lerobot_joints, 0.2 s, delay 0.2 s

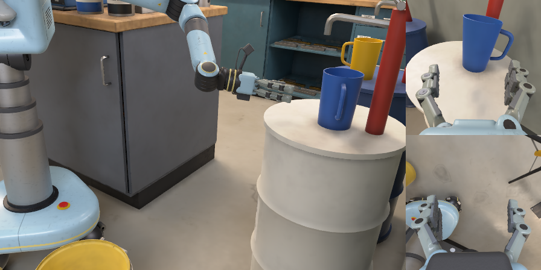R joints 28 29 97 31 -115 4, 485 -406 677, 0 0 -100, 0 -100 0, 104. L joints -21 76 89 -15 -73 -55, 371 832 791, 24 96 -12, 97 -22 10, 104. Torso joints 267. Camera 1313 406 1106, -89 18 -42, 18 98 3
{"right_j1.pos": 28.1, "right_j2.pos": 29.3, "right_j3.pos": 96.6, "right_j4.pos": 30.7, "right_j5.pos": -115.3, "right_j6.pos": 3.6, "right_grip.pos": 100, "left_j1.pos": -20.7, "left_j2.pos": 76.2, "left_j3.pos": 88.8, "left_j4.pos": -14.5, "left_j5.pos": -73.5, "left_j6.pos": -55.1, "left_grip.pos": 100, "t1.pos": 267.3}

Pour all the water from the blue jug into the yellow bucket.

{"right_j1.pos": 28.1, "right_j2.pos": 29.3, "right_j3.pos": 96.6, "right_j4.pos": 30.6, "right_j5.pos": -115.2, "right_j6.pos": 3.6, "right_grip.pos": 100, "left_j1.pos": -20.0, "left_j2.pos": 72.2, "left_j3.pos": 80.0, "left_j4.pos": -30.3, "left_j5.pos": -62.1, "left_j6.pos": -54.0, "left_grip.pos": 100, "t1.pos": 267.3}
